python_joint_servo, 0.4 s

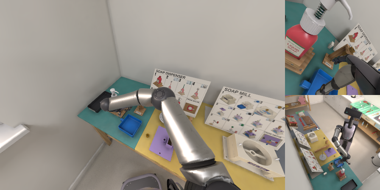R joints 100 1 60 78 -102 -87 132, 534 28 117, -1 0 -100, 58 -81 0, 81, tips 13 -11 103, 20 89 104, 5 90 105, -9 34 55. Torso joints 829. Base. Head -12 46. Camera 131 -17 683, 68 -14 -72, -20 -98 0
arm.servo_j([1.741, 0.024, 1.048, 1.355, -1.785, -1.519, 2.297])
arm.gripper.move(0.081)
arm.move_thumb(0.013, -0.011, 0.103)
arm.move_index(0.020, 0.089, 0.104)
arm.move_middle(0.005, 0.090, 0.105)
arm.move_ring(-0.009, 0.034, 0.055)
torso.move(0.829)
base.move(0.000, 0.000, 0.000)
head.move(-0.202, 0.800)

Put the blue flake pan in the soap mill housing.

arm.servo_j([1.655, -0.029, 0.985, 1.266, -1.802, -1.468, 2.350])
arm.move_thumb(0.013, -0.010, 0.103)
arm.move_index(0.019, 0.089, 0.104)
arm.move_ring(-0.008, 0.034, 0.056)
